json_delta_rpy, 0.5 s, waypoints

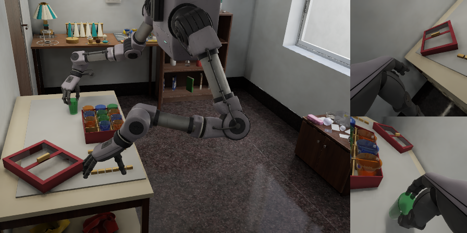R 435 -516 85, 0 0 -100, 70 71 0, 49, tips 15 14 124, 23 77 125, 5 77 125, -11 40 62, -27 37 56. L 349 320 193, 0 0 -100, -96 28 0, 96, tips 15 12 123, 26 -105 124, 5 -106 125, -16 -106 122, -40 -102 103. Base. Camera 434 1232 862, -29 -84 -45, -95 30 6

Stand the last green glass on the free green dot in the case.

{"right": {"position": {"x": 0.0, "y": 3.1, "z": 76.7}, "grip": 0.36, "thumb": {"thumb_x": 1.2, "thumb_y": 14.8, "thumb_z": -1.9}, "index": {"index_x": -1.0, "index_y": -8.6, "index_z": -0.8}, "middle": {"middle_x": 0.0, "middle_y": -8.7, "middle_z": -1.7}, "ring": {"ring_x": -0.1, "ring_y": 1.2, "ring_z": -5.5}, "little": {"little_x": 0.0, "little_y": 1.0, "little_z": -3.9}}, "left": {"position": {"x": 0.1, "y": 0.0, "z": -0.2}, "rotation": {"roll": -0.1, "pitch": 0.2, "yaw": 0.3}}, "base": {"forward": -0.5, "left": -0.3, "turn_left": 0.0}}
